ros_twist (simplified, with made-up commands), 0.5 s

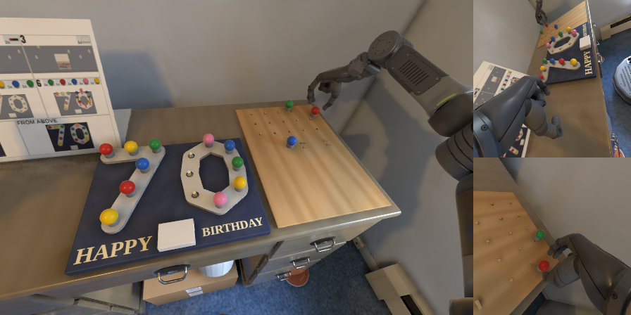R 703 -462 60, 0 0 -100, 91 42 0, 37, tips 14 20 125, 24 73 125, 6 73 125, -10 40 66, -21 39 60. L 440 342 153, 0 0 -100, -47 88 0, 32, tips 16 -15 108, 16 -79 109, 6 -44 74, -10 -40 66, -21 -39 59. Base. Head -15 33. Camera 224 -23 411, 62 -22 -75, -25 -97 8

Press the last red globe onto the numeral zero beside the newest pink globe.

right_twist: {linear: {x: 0.000, y: 0.001, z: -0.041}, angular: {x: 0.00, y: 0.00, z: 0.00}}
right_gripper: {position: 0.007}
right_thumb: {thumb_x: 0.000, thumb_y: 0.016, thumb_z: 0.000}
right_index: {index_x: 0.000, index_y: -0.017, index_z: 0.000}
right_middle: {middle_x: 0.000, middle_y: -0.016, middle_z: 0.000}
right_ring: {ring_x: 0.000, ring_y: 0.000, ring_z: 0.000}
right_little: {little_x: 0.000, little_y: 0.000, little_z: 0.000}
left_twist: {linear: {x: 0.000, y: 0.000, z: 0.000}, angular: {x: 0.00, y: 0.00, z: 0.00}}
left_gripper: {position: 0.032}
left_thumb: {thumb_x: 0.000, thumb_y: 0.000, thumb_z: 0.000}
left_index: {index_x: 0.000, index_y: 0.000, index_z: 0.000}
left_middle: {middle_x: 0.000, middle_y: 0.000, middle_z: 0.000}
left_ring: {ring_x: 0.000, ring_y: 0.000, ring_z: 0.000}
left_little: {little_x: 0.000, little_y: 0.000, little_z: 0.000}
cmd_vel: {linear: {x: 0.000, y: 0.000}, angular: {z: 0.000}}
head: {pan: 0.00, tilt: 0.00}
